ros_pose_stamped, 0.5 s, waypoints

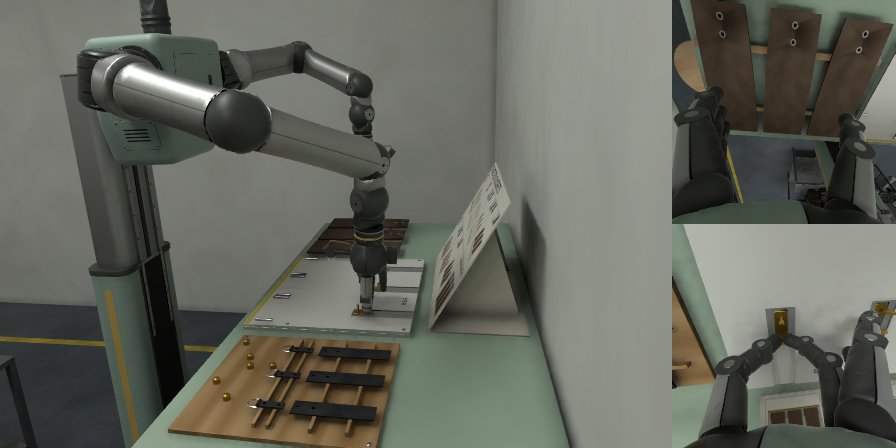R 535 -147 28, -7 10 -99, -2 100 10, 0, tips 0 -12 144, 23 88 141, 0 6 146, -23 80 144. L 444 399 145, -1 -1 -100, 1 -100 1, 126, tips 0 76 145, 23 -74 147, 0 -74 147, -23 -74 147. Base. Camera 718 -1165 505, -22 94 -28, 98 21 -6
right_pose: {position: {x: 0.5353, y: -0.1466, z: 0.0278}, orientation: {x: 0.010, y: -0.998, z: -0.048, w: 0.035}}
right_gripper: {position: 0.0004}
right_thumb: {thumb_x: 0.0000, thumb_y: -0.0118, thumb_z: 0.1444}
right_index: {index_x: 0.0230, index_y: 0.0876, index_z: 0.1409}
right_middle: {middle_x: 0.0000, middle_y: 0.0063, middle_z: 0.1460}
right_ring: {ring_x: -0.0230, ring_y: 0.0797, ring_z: 0.1440}
left_pose: {position: {x: 0.4442, y: 0.3988, z: 0.1455}, orientation: {x: 1.000, y: 0.004, z: -0.005, w: 0.003}}
left_gripper: {position: 0.1261}
left_thumb: {thumb_x: 0.0000, thumb_y: 0.0757, thumb_z: 0.1449}
left_index: {index_x: 0.0230, index_y: -0.0741, index_z: 0.1465}
left_middle: {middle_x: 0.0000, middle_y: -0.0741, middle_z: 0.1465}
left_ring: {ring_x: -0.0230, ring_y: -0.0741, ring_z: 0.1465}
base: {forward: 0.0000, left: 0.0000, turn_left: 0.000}

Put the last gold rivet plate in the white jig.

right_pose: {position: {x: 0.5353, y: -0.1470, z: 0.0230}, orientation: {x: 0.011, y: -0.998, z: -0.048, w: 0.035}}
right_gripper: {position: 0.0000}
right_thumb: {thumb_x: 0.0000, thumb_y: -0.0070, thumb_z: 0.1423}
right_index: {index_x: 0.0230, index_y: 0.0899, index_z: 0.1393}
right_middle: {middle_x: 0.0000, middle_y: -0.0011, middle_z: 0.1428}
right_ring: {ring_x: -0.0230, ring_y: 0.0797, ring_z: 0.1439}
left_pose: {position: {x: 0.4443, y: 0.3989, z: 0.1454}, orientation: {x: 1.000, y: 0.004, z: -0.005, w: 0.002}}
